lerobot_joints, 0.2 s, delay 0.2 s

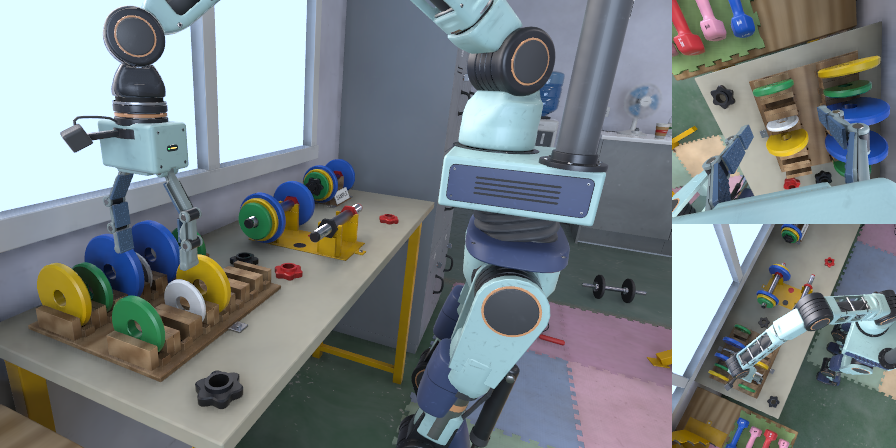R joints -37 52 9 80 -10 49 -38, 457 398 138, 0 -1 -100, 100 -4 0, 110. Torso joints 442. Base. Camera 25 828 377, 33 -89 -31, -93 -36 5
{"j1.pos": -37.5, "j2.pos": 52.0, "j3.pos": 8.9, "j4.pos": 80.2, "j5.pos": -9.7, "j6.pos": 49.2, "j7.pos": -38.3, "grip.pos": 80, "t1.pos": 442.2, "forward.pos": 0.0, "left.pos": 0.0, "turn_left.pos": 0.0}

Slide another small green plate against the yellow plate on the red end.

{"j1.pos": -41.5, "j2.pos": 57.5, "j3.pos": 8.5, "j4.pos": 73.5, "j5.pos": -9.6, "j6.pos": 49.9, "j7.pos": -35.4, "grip.pos": 80, "t1.pos": 441.4, "forward.pos": -0.1, "left.pos": 0.0, "turn_left.pos": 0.0}
